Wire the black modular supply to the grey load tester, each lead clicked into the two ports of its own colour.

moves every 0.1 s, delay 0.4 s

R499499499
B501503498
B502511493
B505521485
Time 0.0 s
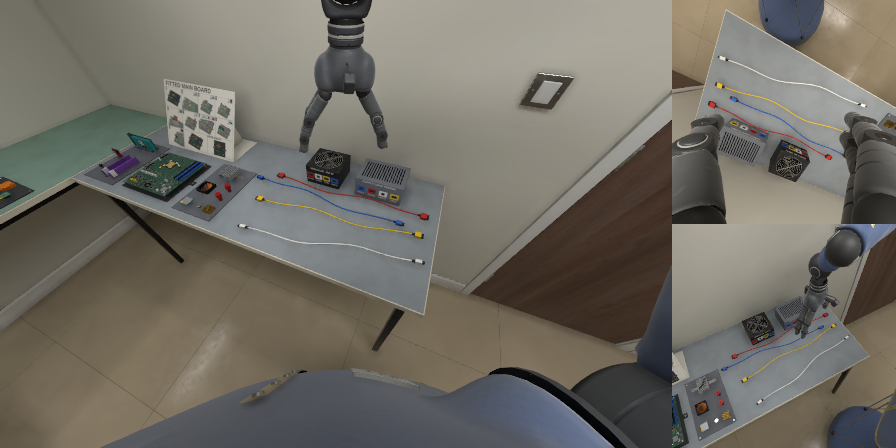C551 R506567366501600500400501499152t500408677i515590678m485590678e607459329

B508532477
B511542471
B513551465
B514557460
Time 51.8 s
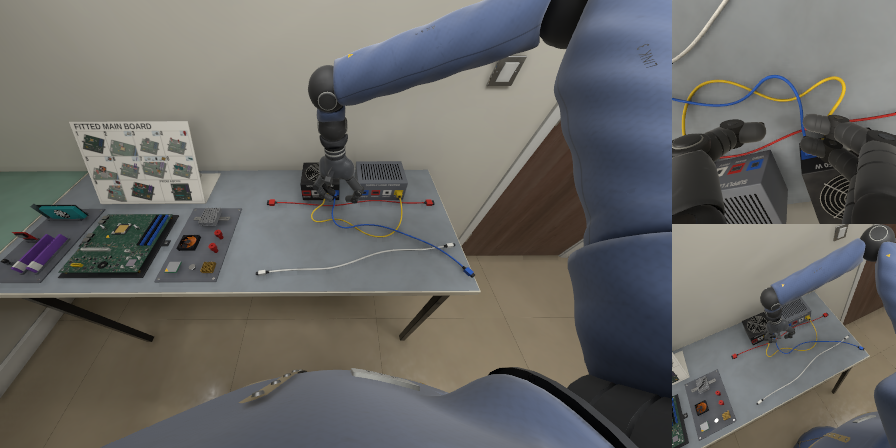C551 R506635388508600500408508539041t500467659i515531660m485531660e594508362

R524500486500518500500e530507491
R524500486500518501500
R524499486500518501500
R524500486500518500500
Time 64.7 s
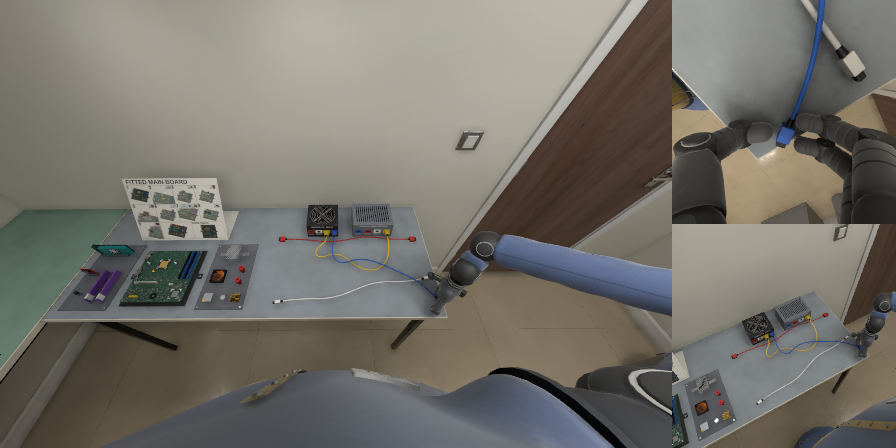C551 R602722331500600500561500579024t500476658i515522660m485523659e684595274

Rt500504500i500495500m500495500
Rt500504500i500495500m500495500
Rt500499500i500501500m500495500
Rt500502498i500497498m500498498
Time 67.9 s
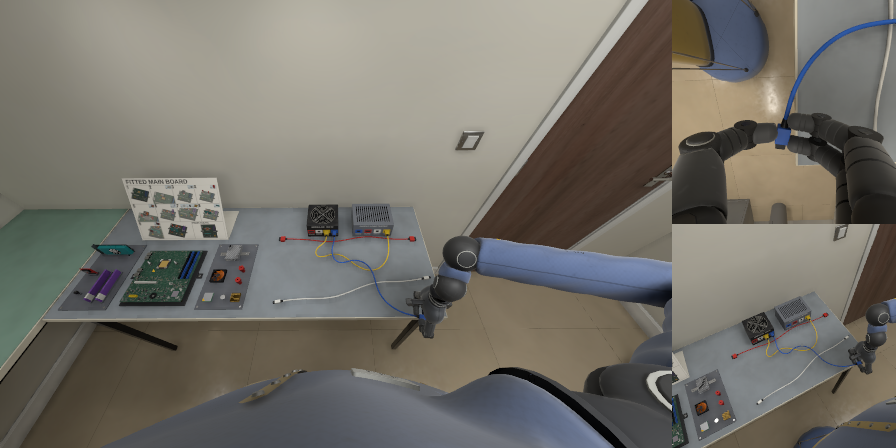C551 R574703310500600500505500600009t500482659i515513660m485514660e678599288

R512519529500490500500e502499497
R512519522501494500500
R511518517
R509516512501499500500
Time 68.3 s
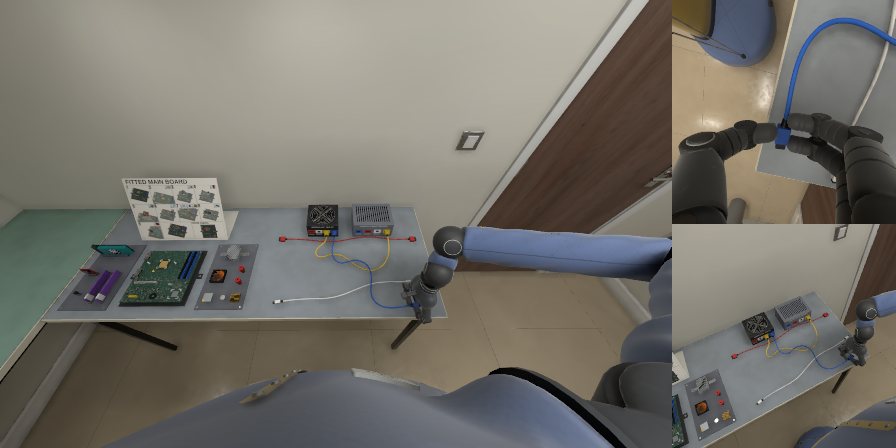C551 R574709324500600500476501597009t500482659i515513660m485514660e674593300

R505512507
R502508502
R500504500
R499501499
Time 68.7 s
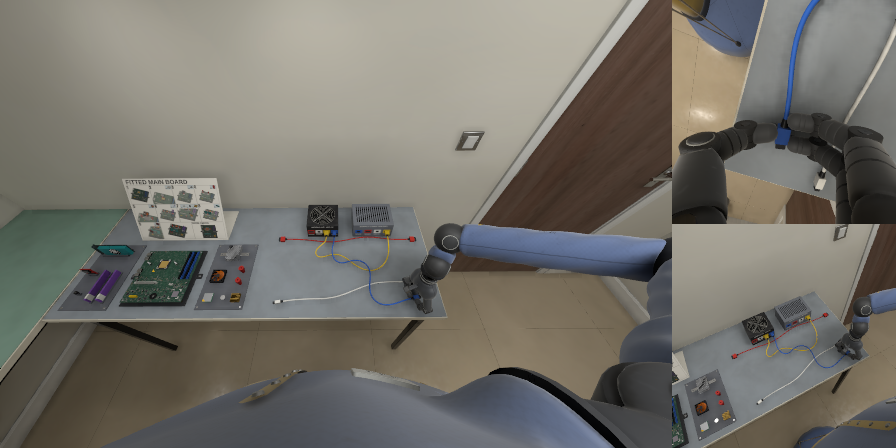C551 R579718334500600499469501595009t500482659i515513660m485514660e673594300

hold
hold
Rt500506497i500495497m500495497
R499498499t500499499i500503499m500503499
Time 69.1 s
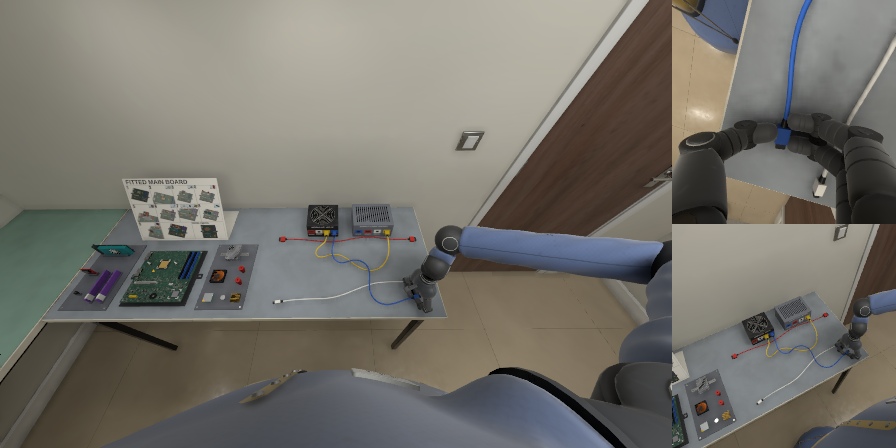C551 R580722335500600500468500595009t500482659i515513660m485514660e673595299

Rt500491502i500512500m500511500
Rt500489501i500515500m500514500
Rt500489501m500512500
Rt500494501m500506500
Rt500498499
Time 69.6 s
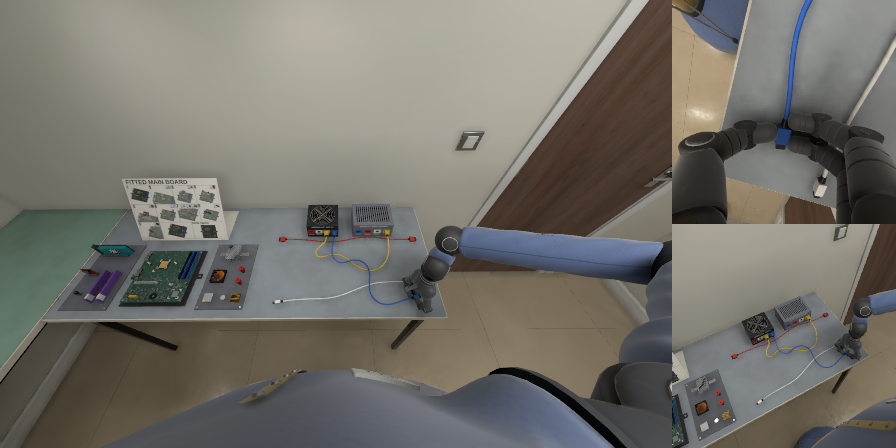C551 R580722335500600500468500595012t500481658i515515660m485516660e673595299

hold
hold
hold
hold
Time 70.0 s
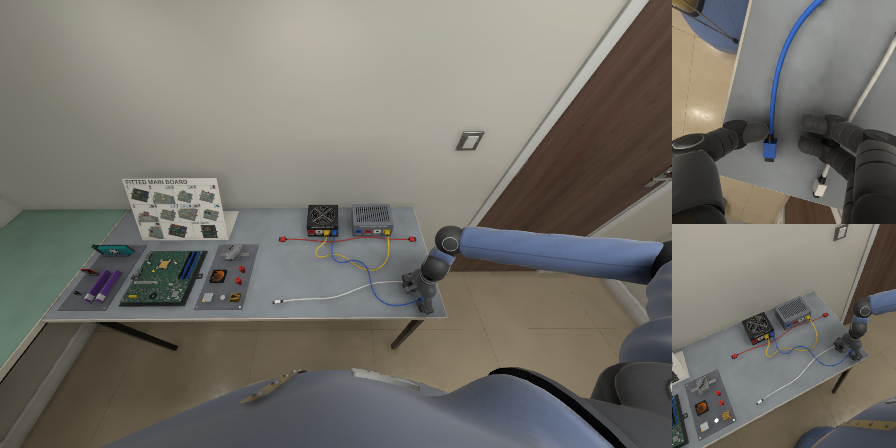C551 R580722335500600500469500595036t500470660i515528660m485528660e673595299

hold
R499497499
R499495499
R499491501
R500487503500501500500
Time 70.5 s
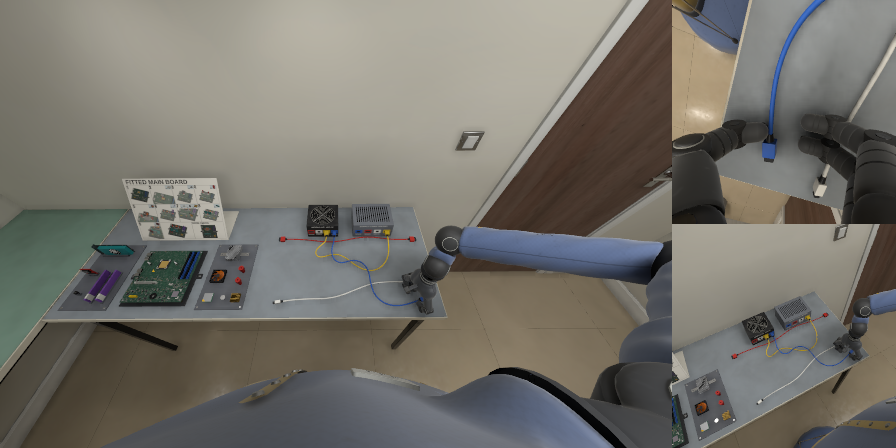C551 R580722335500600500469500595036t500470658i515529660m485528660e673595299

R502484507500503500500
R505482513501505500500
R508484521502507500500
R511489527502507500500
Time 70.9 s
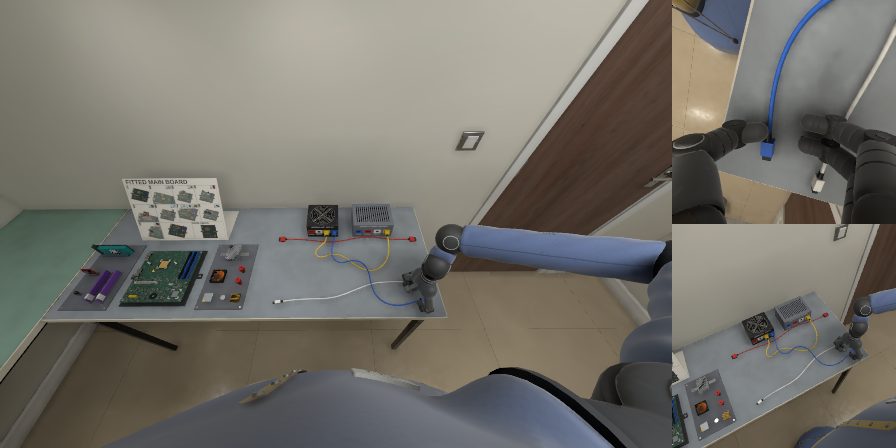C551 R580719336500600500469500595036t500470658i515529660m485528660e674595299

R511496528501506500500
R510501526e500496503
R507504520500502500500e499498504
R505504513e500500501
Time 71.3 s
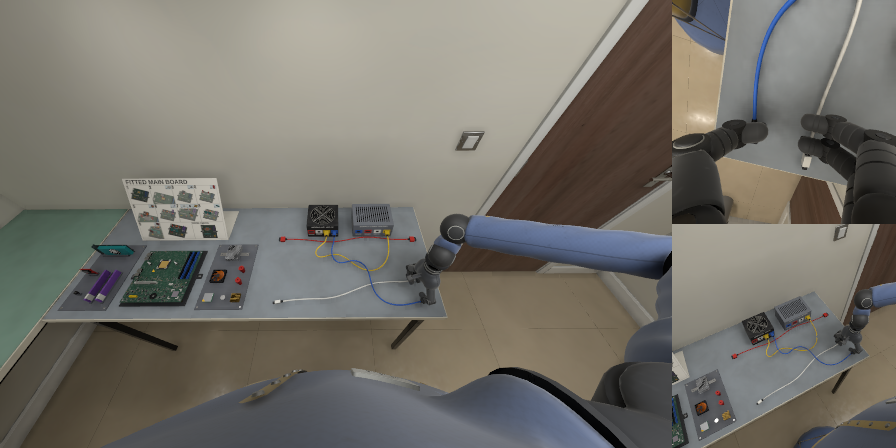C551 R583713343500600502476498597036t500470658i515529660m485528660e675591299

R502502507501500500500e501500499
hold
hold
hold
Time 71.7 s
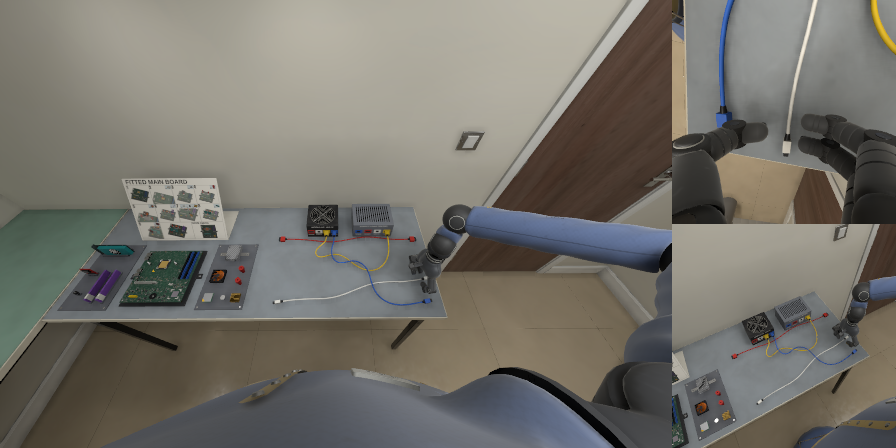C551 R587714353500600502481498598036t500470658i515529660m485528660e675590300

hold
hold
R505503501t500507500i500495500m500495500
R509509502
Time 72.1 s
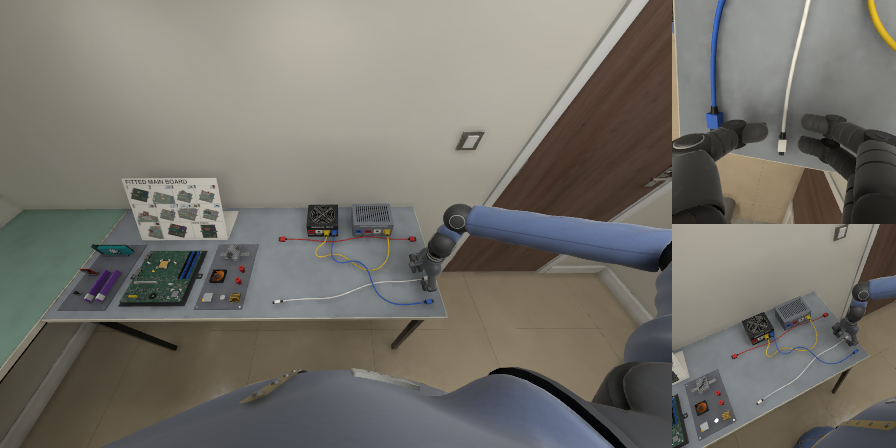C551 R587715354500600502481498598036t500470658i515529660m485528660e674589300

R511515501500499500500i500495500m500495500
R509517501t500499500i500499500m500499500
R505514501t500501499i500498499m500498499
R500508499t500498500i500499500m500499500
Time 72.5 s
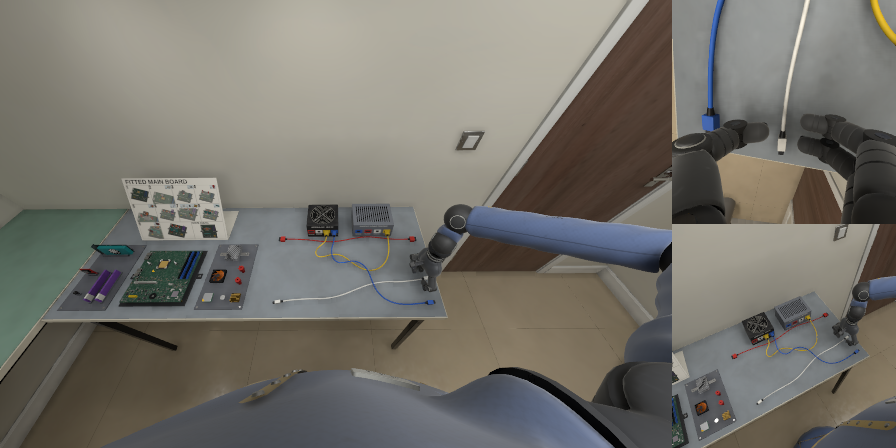C551 R589716355500600502481498598031t500473658i515527660m485526660e675590300

Rt500502499i500496499m500496499
Rt500505498i500494498m500494498
R499503499t500507498i500492498m500493498
Rt500507498m500494498
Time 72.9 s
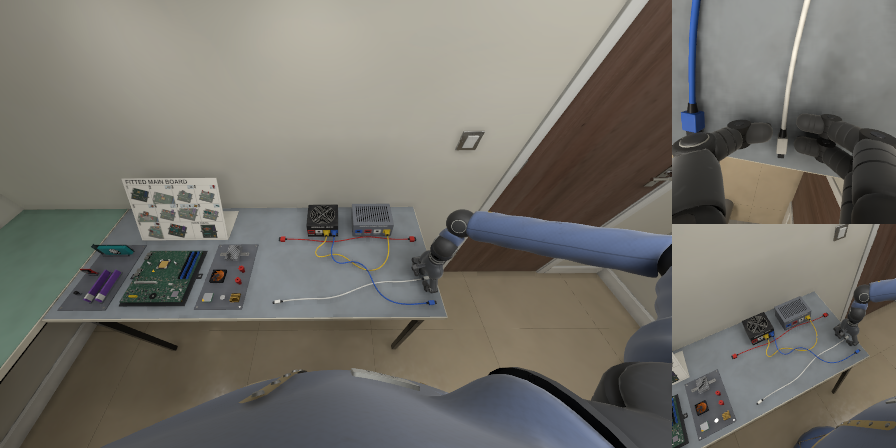C551 R592722355499600502480498598025t500475657i515523659m485523659e675592299

Rt500505499
Rt500504500i500496500m500496500
R498500497500502500500t500503500i500495500m500496500
R497499497500503500500t500503500i500495500m500496500
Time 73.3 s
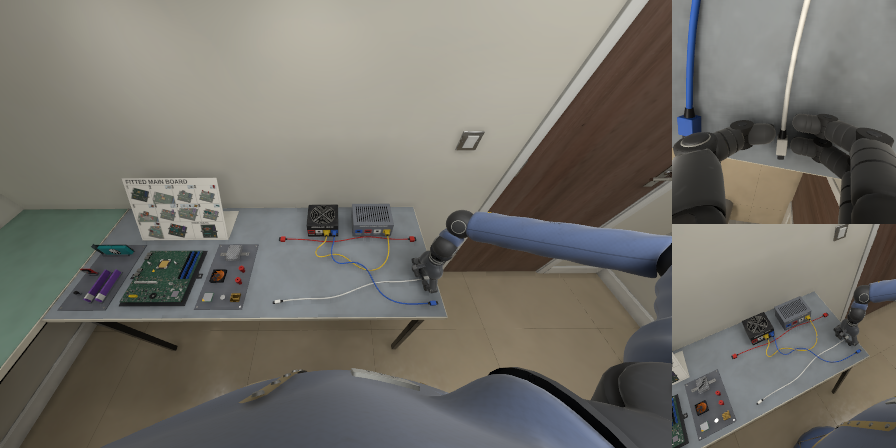C551 R592723356499600502480498598014t500481655i515518657m485517657e675592299

Rt500504500i500495500m500495500
Ri500496500m500495500
Rt500505499i500496499m500494499
Rt500505499i500496499m500494499
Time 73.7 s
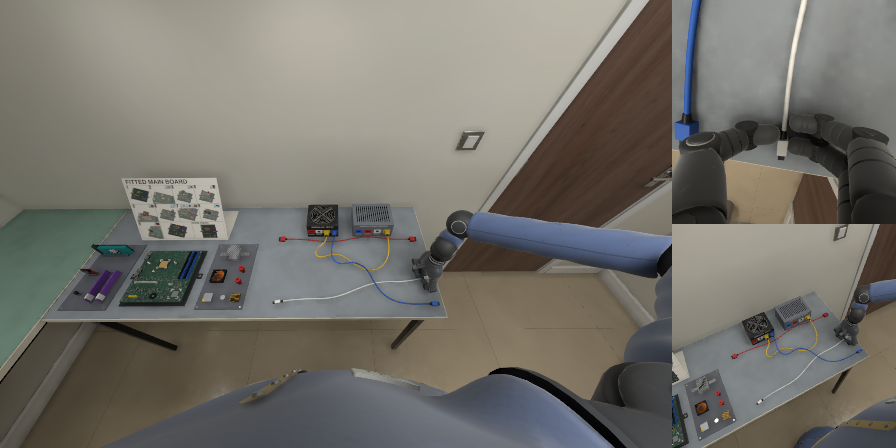C551 R592723355499600502482497598007t500484655i515513657m485514657e675592298

Ri500496499
Rt500505499m500493499
Rt500506498
Ri500496498
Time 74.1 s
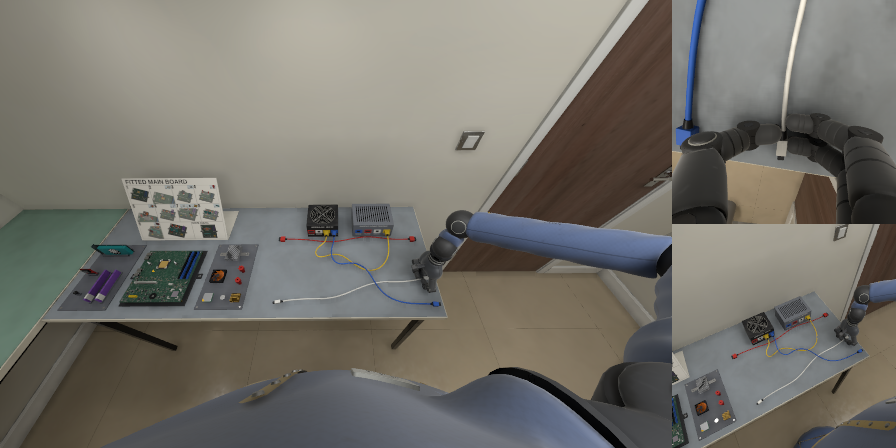C551 R592722355499600502483497598004t500486656i515511658m485513658e675592298

Ri500495498m500492498
hold
hold
hold
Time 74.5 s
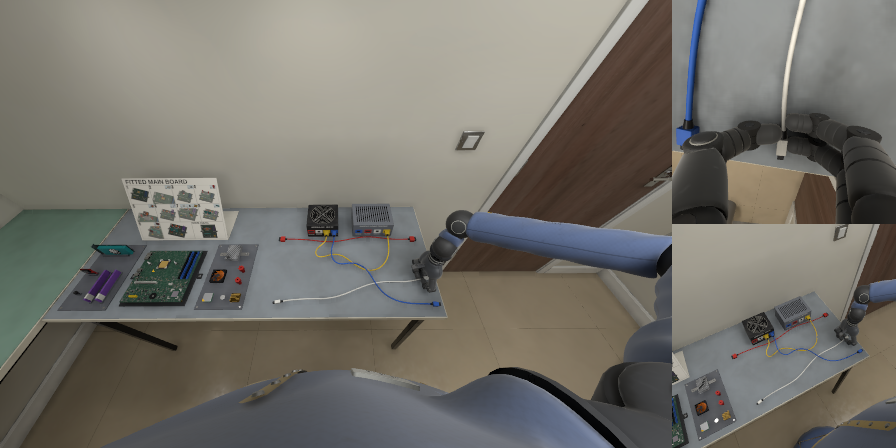C551 R592722355499600503483497598003t500486656i515510658m485513659e675592298

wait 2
R499499499
R499496499500499500500
R499490499
R499483500500498500500i500496498
R496478502500495500500t500504499i500498499m500495498
R491477505500491500500t500502500i500499500m500496499
R484481511499485499500e492495517
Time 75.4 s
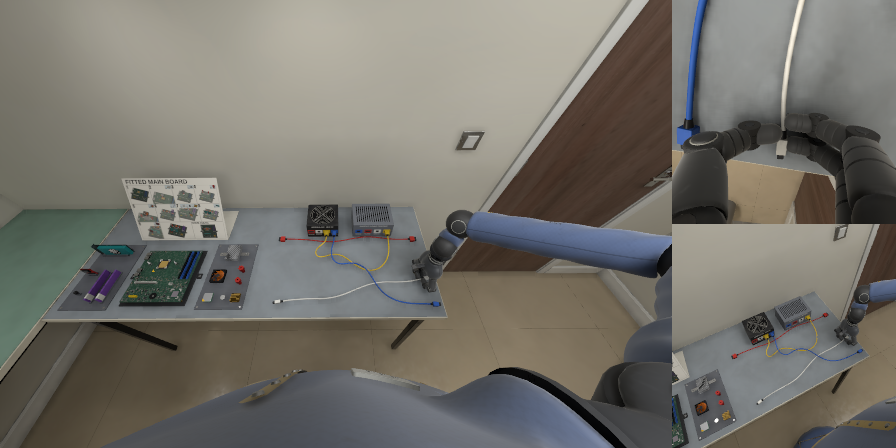C551 R592722355499600503482497598002t500486657i515510658m485513660e675592298

R478485516499480499500t500503499m500495498e487497524
R473490520499475499500t500504498i500497498m500494497e483500528
R471492522499473500500t500505498i500496498e481502528
R470493522500472500500t500506497m500493497e479501529
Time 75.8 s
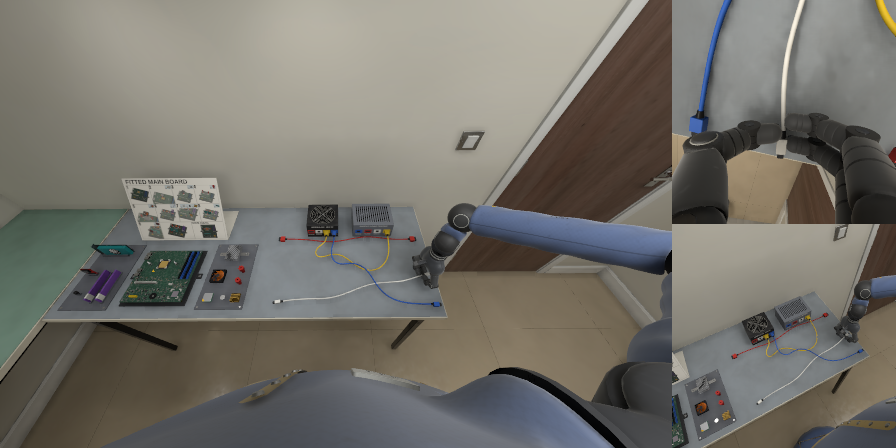C551 R590714357499600503475497597003t500486657i515510659m485513660e675589299

R471493522500472499500t500507497i500495498m500492496e478503528
R471493522500472499500t500508496i500495497e477502528
R470493522500473500500i500495497m500491496e475499529
R470493522500473500500t500508496i500495497e474488533
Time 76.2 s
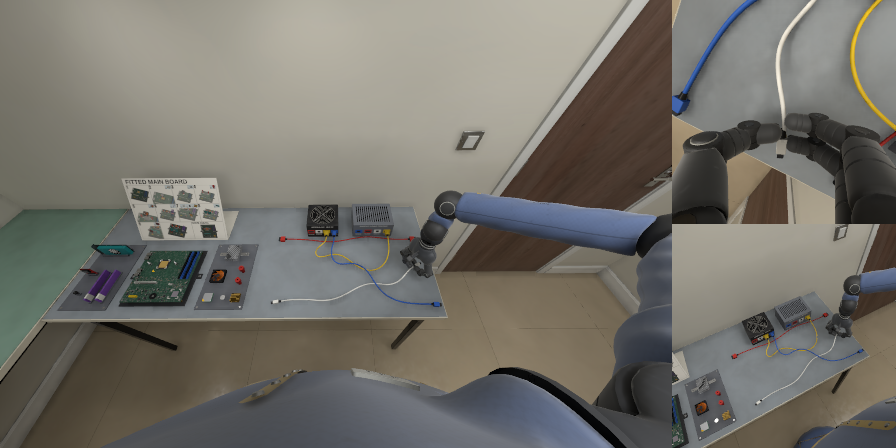C551 R580710365499600501444498583003t500486658i515510659m485513661e668589310

R470493522500472499500e473485534
R471493522500472499500m500490495e473489530
R471494522500473500500e474495525
R475496521500477500500
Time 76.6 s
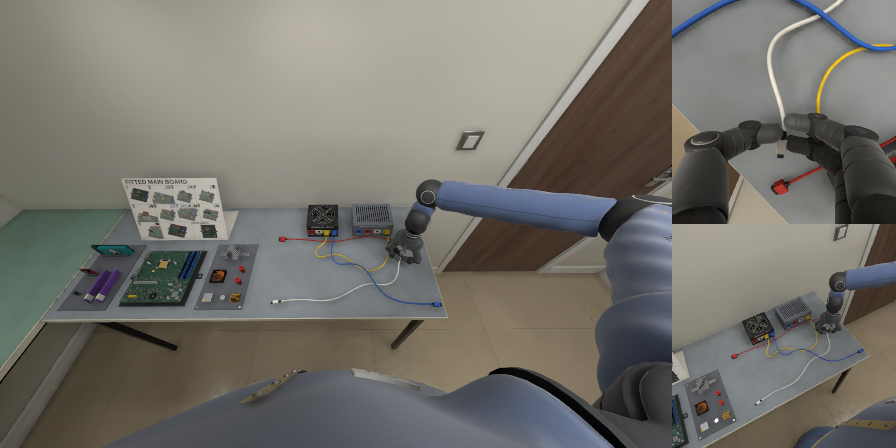C551 R569708374499600501415499553002t500487658i515509659m485513661e658589323

R480501520501481499500
R486507519501487500500
R491511518501493500500
R496511514500497500500
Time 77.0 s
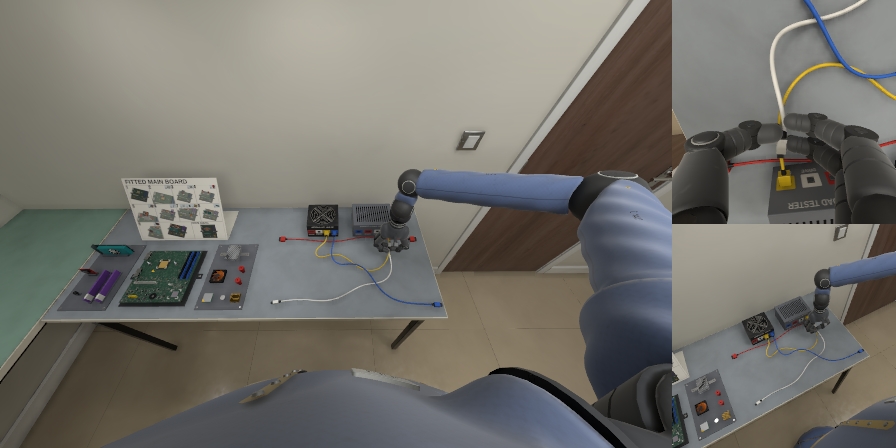C551 R557705384500600500401500515001t500487658i515509659m485513661e647584336

R498509510
R500506506m500491496
R499502502t500504498i500498499m500493497
Rt500503499m500494498
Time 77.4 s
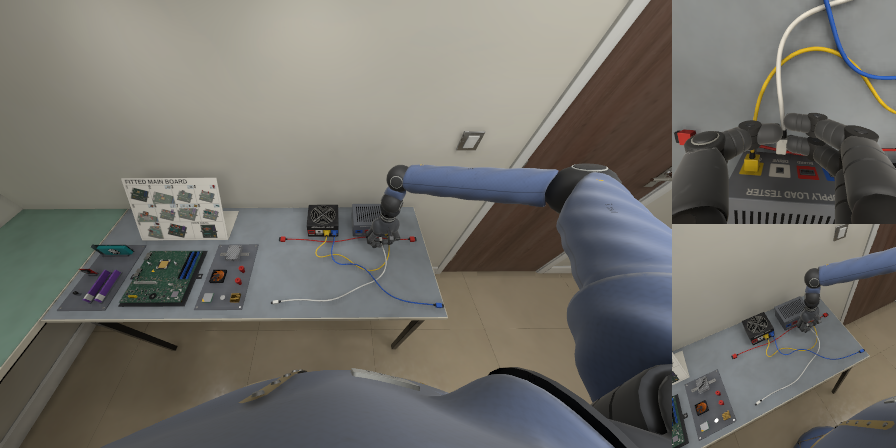C551 R551708392500600500400500494001t500487658i515509659m485513661e639585342

R499498499501500500500
Ri500498499
Rt500504498m500494497
R499499499
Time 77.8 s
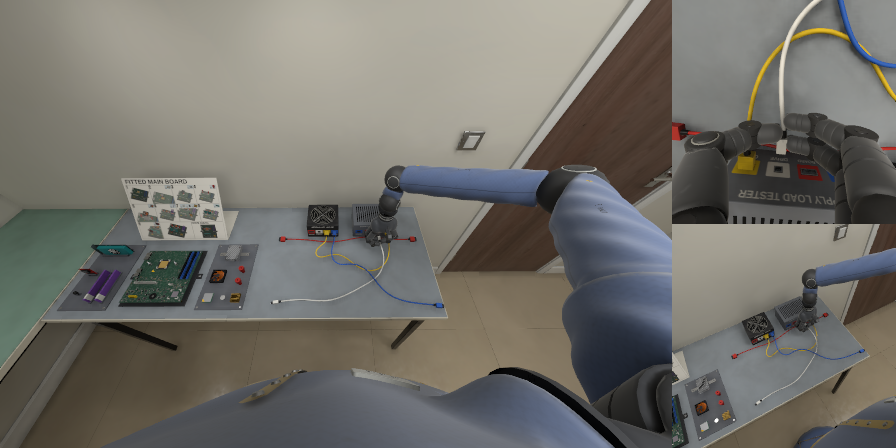C551 R550711396500600500400500493002t500486658i515509659m485513661e636587343

hold
hold
R499499502500501498500
R498500507501502495500
R497501511501502493500
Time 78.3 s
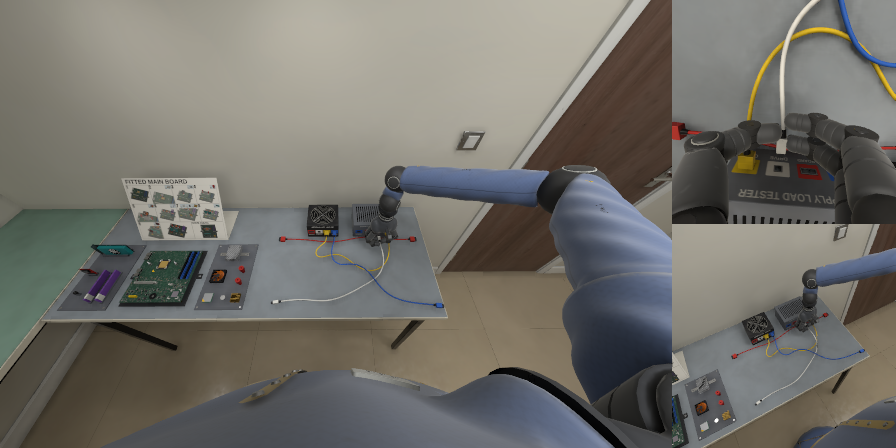C551 R550711396500600500400500493003t500486658i515510660m485513661e636587343

R497501513500502493500t500505498e477492517
R498499512500502496500t500504498e481486516
R499497510501501498500t500505498i500497498e489488510
R500498506t500504498e494494505
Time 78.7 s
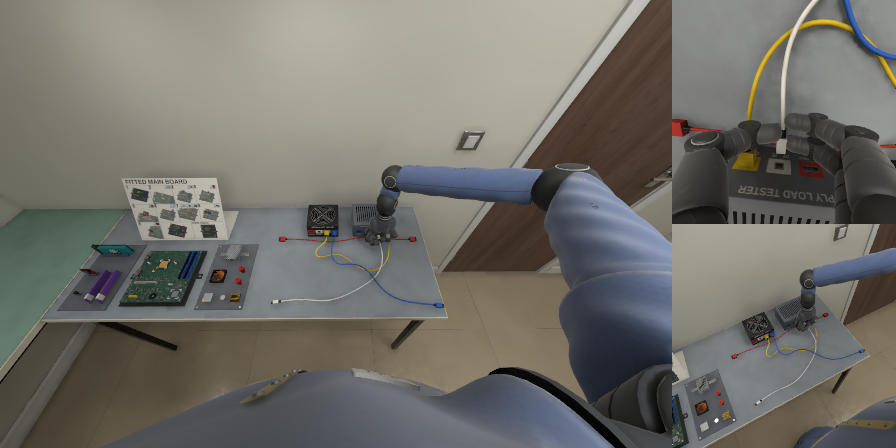C551 R550712398504600501400504495003t500486658i515510660m485513661e634587345

R500499506502500500500
R499499506503500500500t500505497m500493496
R499498507t500506497i500496498
Rt500507496i500495497m500492496
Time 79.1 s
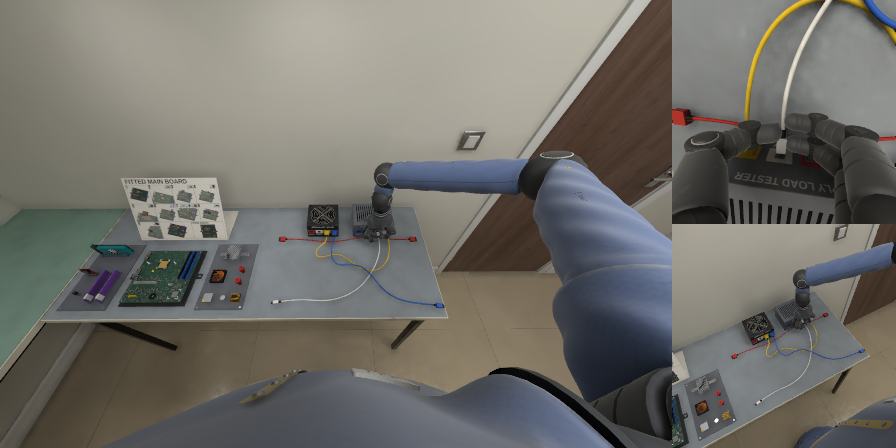C551 R550712402509600501400509497003t500486659i515510660m485513661e627582351

Rt500508496m500491496
Rt500509495i500494496m500491495
Rm500490495
hold
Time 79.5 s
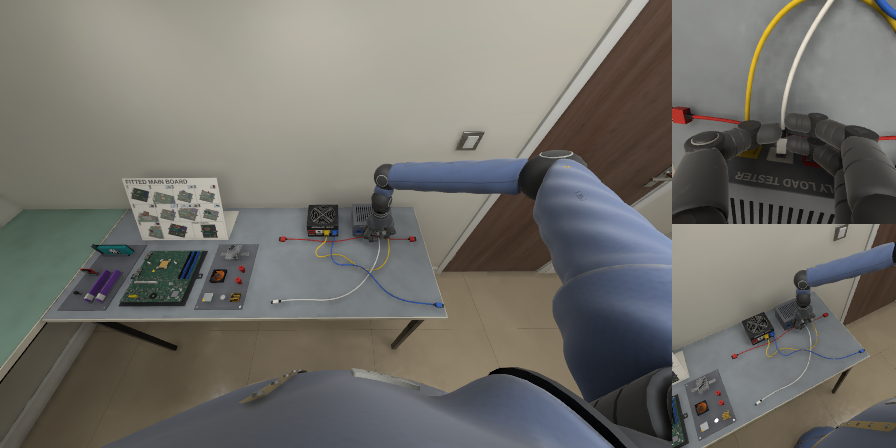C551 R550713404509600503400509497002t500486658i515509660m485513661e626582352

hold
R498498504501501499500
R498498505501502498500
R497498505500503497500
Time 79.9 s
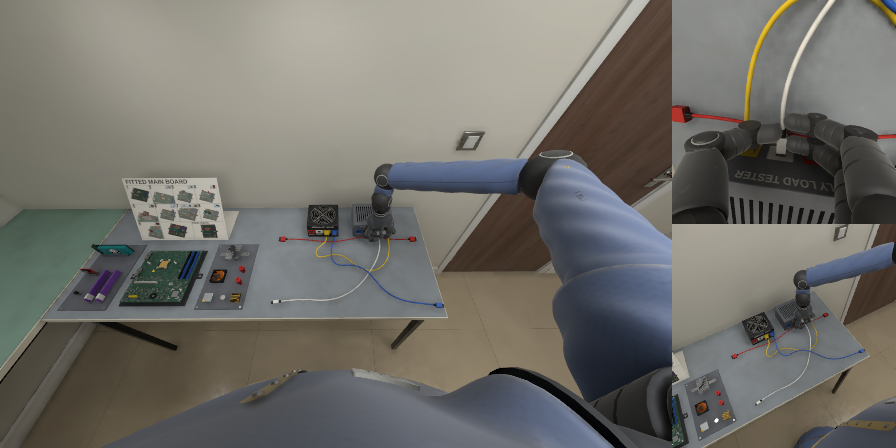C551 R550713404509600503400509497002t500486658i515509659m485512661e626582351

R497497506500503497500
hold
R498497505
hold
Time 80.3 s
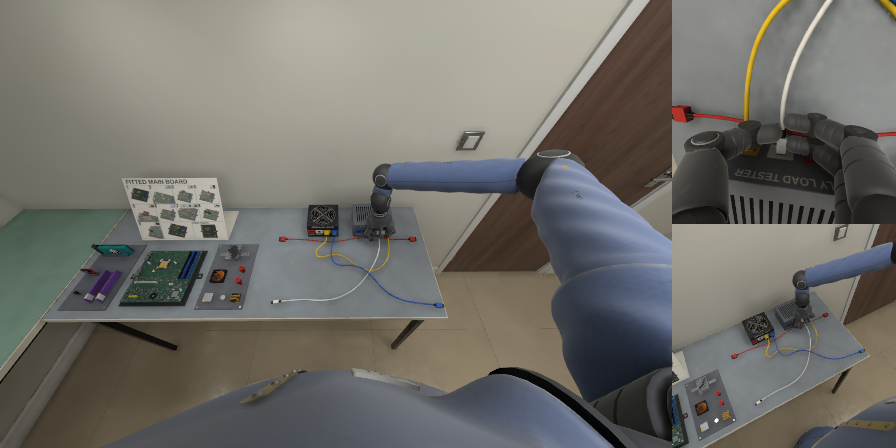C551 R550713405511599504401511500002t500486658i515508659m485512661e625582352

hold
R498498506501502499500
R498498506501503498500
R498498506501502498500
hold
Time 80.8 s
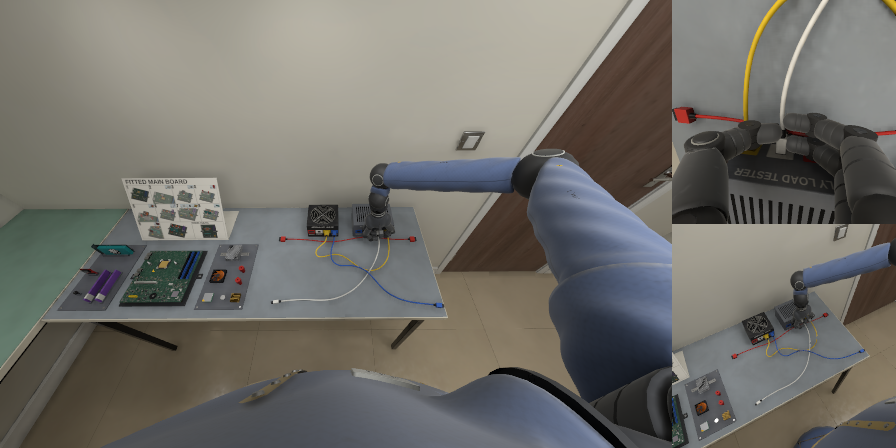C551 R550713405513599504401513502002t500486658i515508659m485512661e623582353

R499498504
R499498503
R499498502
hold
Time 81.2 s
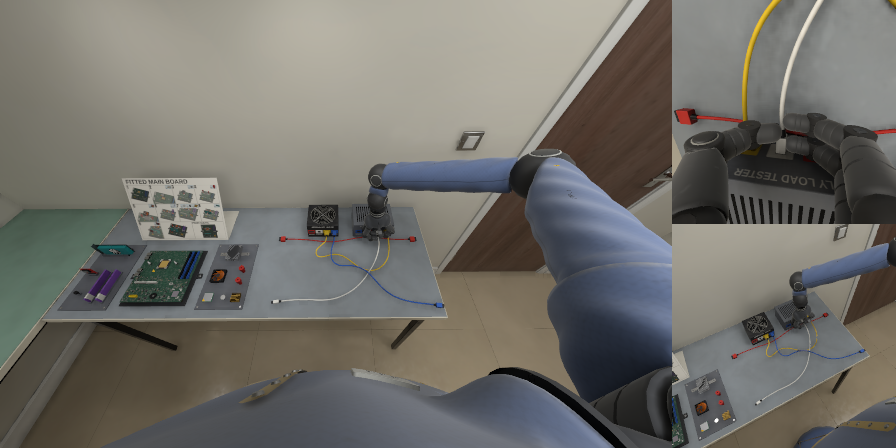C551 R550713405515599505401515504002t500486659i515508659m485512661e622583354

hold
R498498501t500507496i500498498m500493496
R498498499t500498499i500507500m500502498
R498497498t500488500i500517501m500512499e497495503
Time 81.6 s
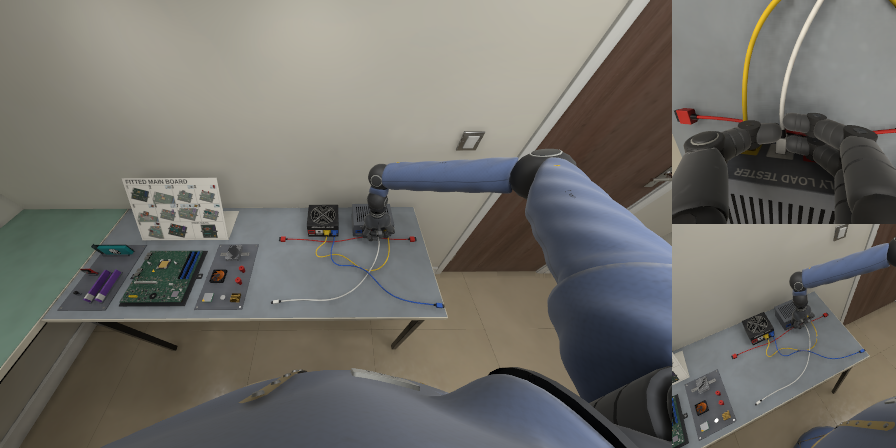C551 R550713405515599505401515504002t500486659i515508659m485512661e622583353

R499495497t500485502i500519501m500516500e497490504
R499492496t500485502m500515501e498488504
R499489495t500493500m500508500e500487503
R499482492m500503500e504487501
R497474489500499500500e505477502
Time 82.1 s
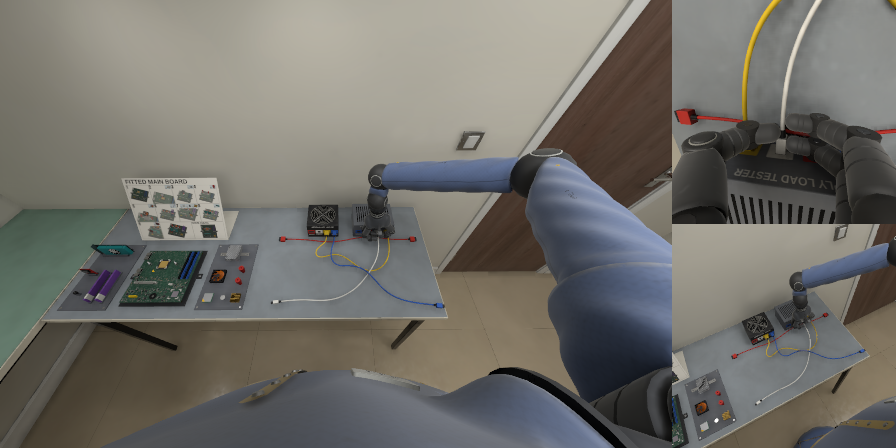C551 R549713404515599505401515505009t500482658i515514659m485515659e622582353

R490472482499495501500e501469505
R481474477499490501500t500501500
R470482471499484501500
R460490468499479502500
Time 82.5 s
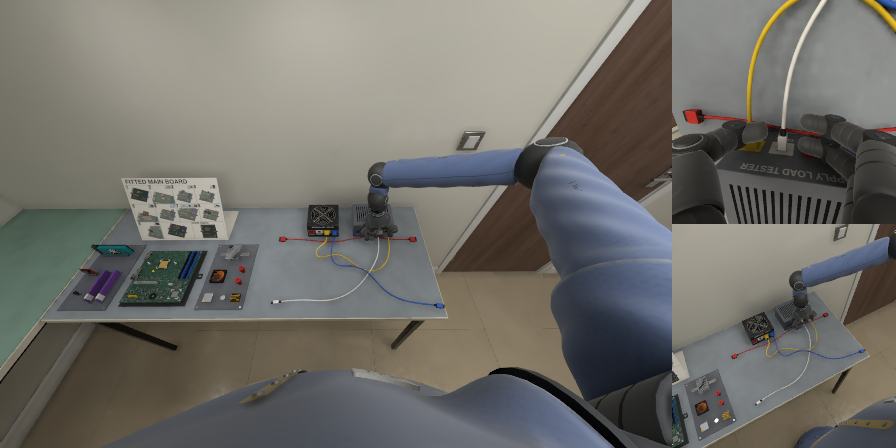C551 R550707402515599505401515504036t500469659i515528660m485529660e623573355

R453496467498475502500e482501509
R449500465498472502500e474501512
R448501465498471502500
R448501465497472502500
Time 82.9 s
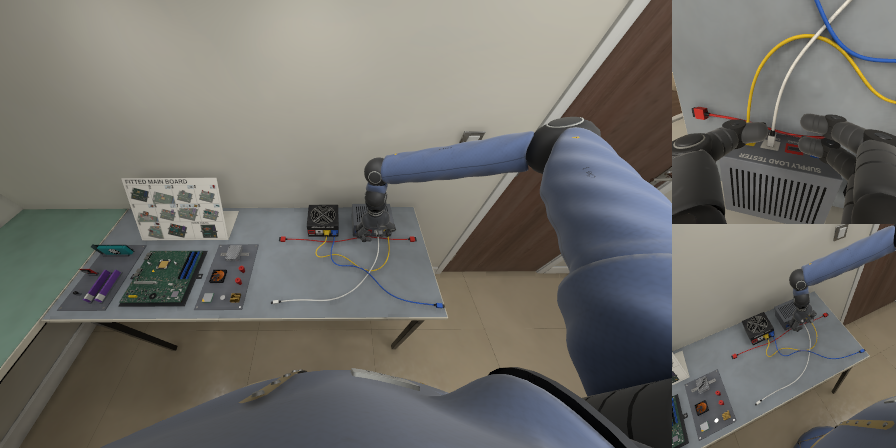C551 R540698392512599507402513487036t500470659i515528660m485529660e621566357

R449501465497472502500
R449501466497472502500
R449501466497472502500e462505511
R448501466497472502500e459503511
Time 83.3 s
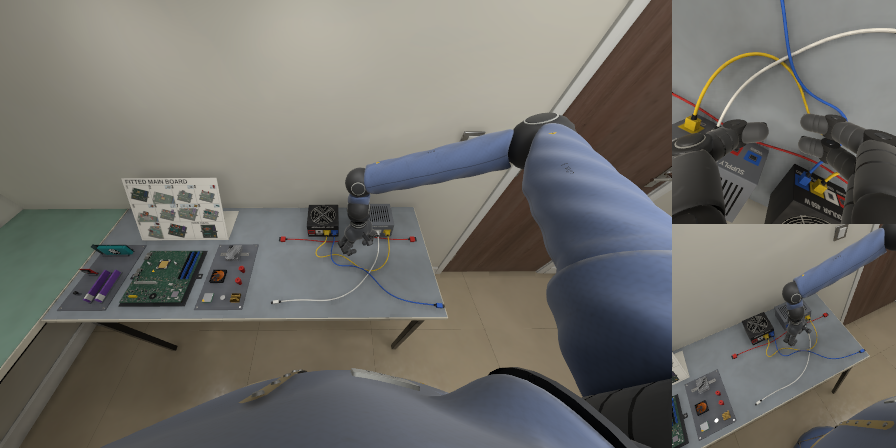C551 R522699380507599508412510453036t500470659i515528660m485529660e612566361

R448501466497472501500
R448501466497472501500
R448501466497472501500
R449502466497472500500e448505505
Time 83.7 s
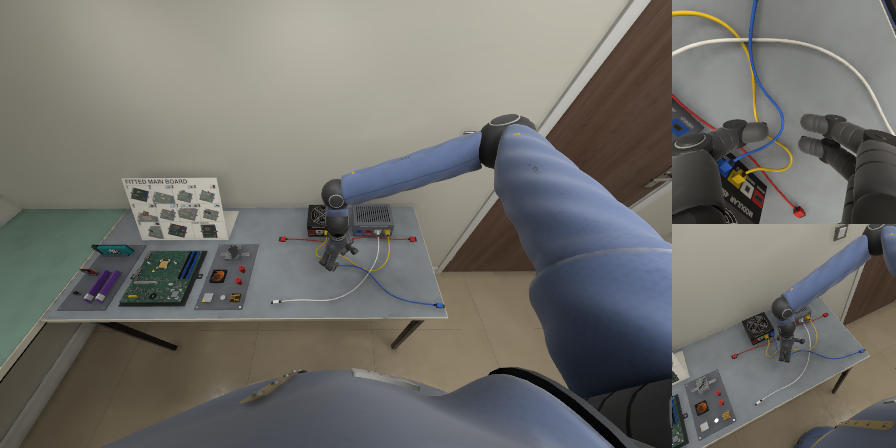C551 R501700365502600506439506421036t500470659i515528660m485529660e596569366

R451504467497475500500e446504503
R453507469497479500500
R459514473498485500500
R464519476499491500500
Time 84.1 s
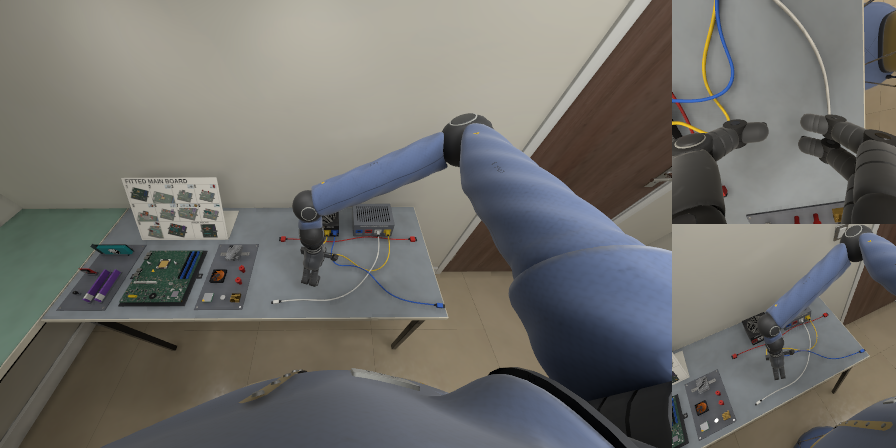C551 R479700351499600502476502403036t500470659i515528660m485529660e576571370

R471522480500496500500
R476521484
R483516489
R489510492
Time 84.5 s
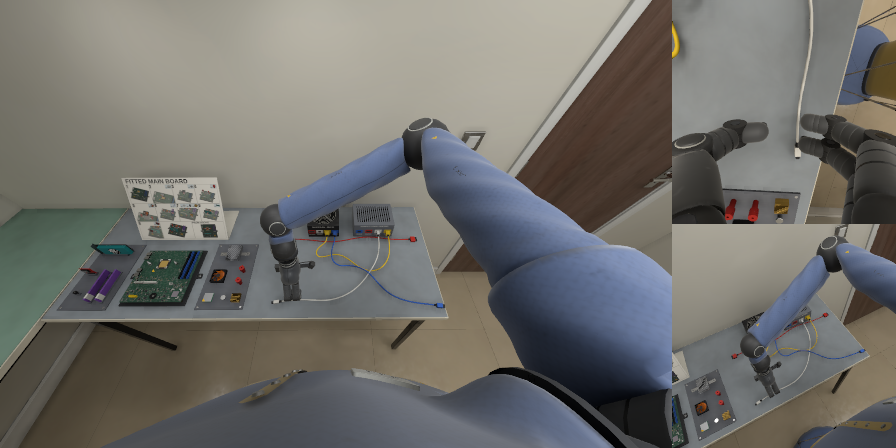C551 R460704338500600498508498400036t500470659i515528660m485529660e553574371

R494504496
R498501498
hold
hold
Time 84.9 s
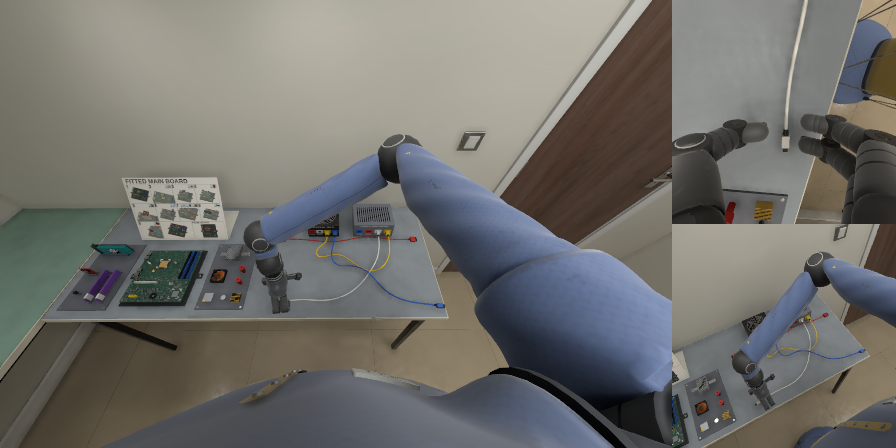C551 R450713332501600497511497401036t500470659i515528660m485529660e541582368

hold
hold
hold
R499500499
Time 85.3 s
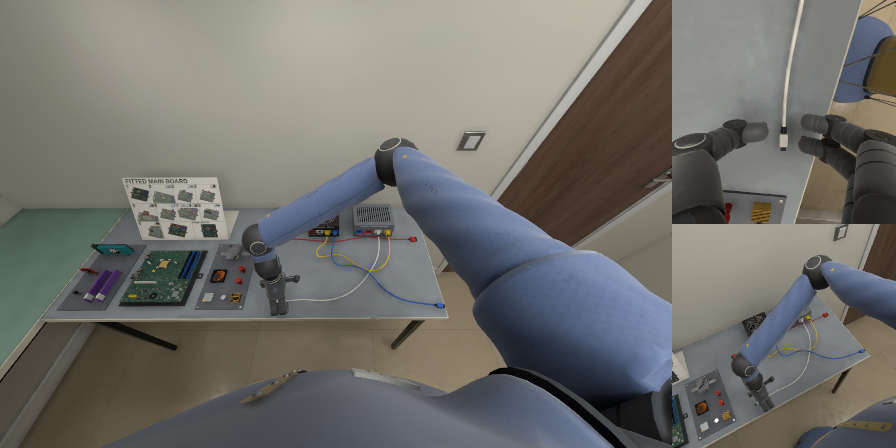C551 R449715331500600498511498401036t500470659i515528660m485529660e540584367

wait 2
R500499499
hold
R498502498500499500500t500505500i500495500m500495500
R495507498500498500500
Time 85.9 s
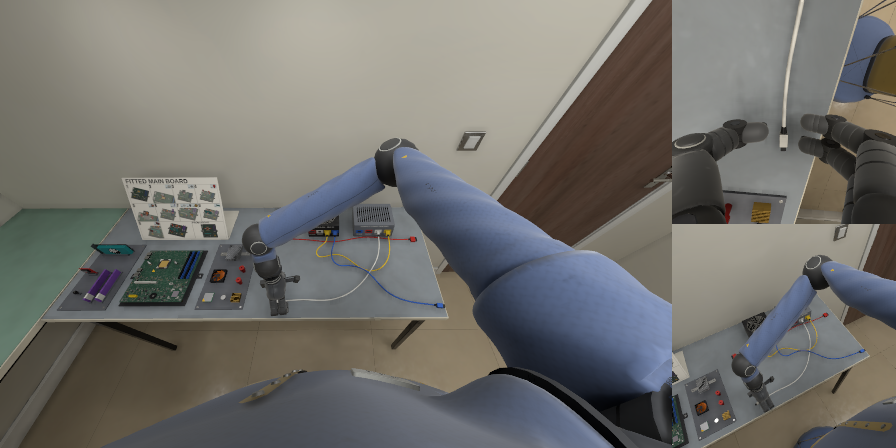C551 R449715331500600498511498401036t500470659i515528660m485529660e540584367

R494513497500498500500i500495500m500495500
R495517498500498500500t500503500i500497500m500496500
R496516499t500500499i500499499m500499499
R498510499500499500500t500501500i500499500m500499500e496505498
R499505498t500500499i500498499m500498499
Rt500503499i500495499m500495499
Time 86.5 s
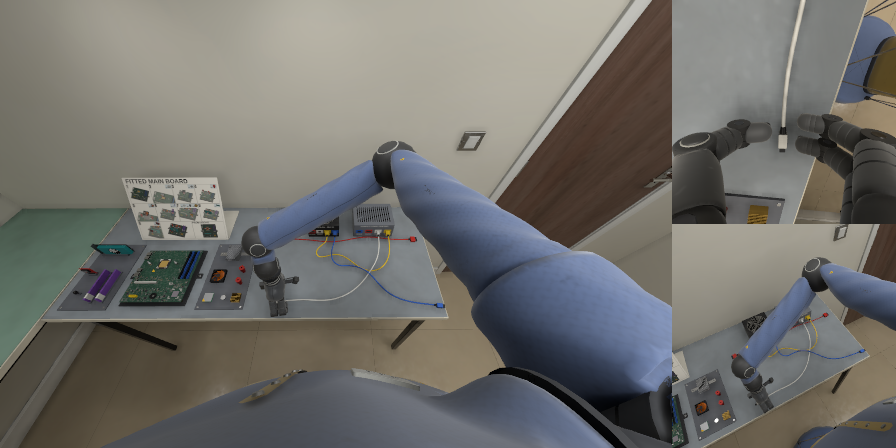C551 R447718330500600497513497401027t500475659i515524660m485524660e539586367

Rt500507498i500492498m500493498
hold
Rt500506499m500495499
R499501499t500504500i500496500m500496500
